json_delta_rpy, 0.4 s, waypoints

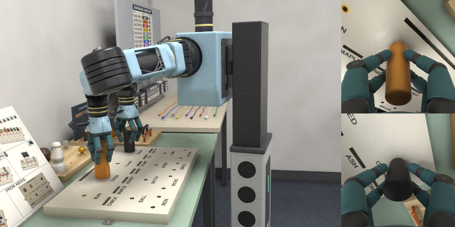R 357 8 883, 0 0 -100, 98 -21 0, 32, tips 18 -24 131, 19 24 131, -19 24 131, -19 -24 131. L 311 274 896, 0 0 -100, 76 -65 0, 18, tips 19 17 131, 19 -18 130, -19 -17 131, -19 17 130. Base. Camera -294 1182 1238, 37 -91 -19, -93 -37 -4

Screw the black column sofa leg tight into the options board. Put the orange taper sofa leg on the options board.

{"right": {"position": {"x": 0.7, "y": 0.4, "z": 0.1}, "rotation": {"roll": 0.4, "pitch": -0.2, "yaw": 58.6}, "index": {"index_x": 0.0, "index_y": -0.7, "index_z": -0.1}, "middle": {"middle_x": 0.0, "middle_y": -0.3, "middle_z": -0.1}, "ring": {"ring_x": 0.0, "ring_y": 0.2, "ring_z": 0.0}}, "left": {"position": {"x": 0.4, "y": 0.1, "z": -0.6}, "rotation": {"roll": 0.0, "pitch": 0.1, "yaw": -59.0}, "grip": 0.03, "thumb": {"thumb_x": -0.9, "thumb_y": -11.0, "thumb_z": -3.5}, "index": {"index_x": 0.0, "index_y": 17.1, "index_z": -7.0}, "middle": {"middle_x": 0.0, "middle_y": 18.6, "middle_z": -7.3}, "ring": {"ring_x": 0.0, "ring_y": -16.9, "ring_z": -7.0}}, "base": {"forward": -0.1, "left": 0.1, "turn_left": 0.0}}
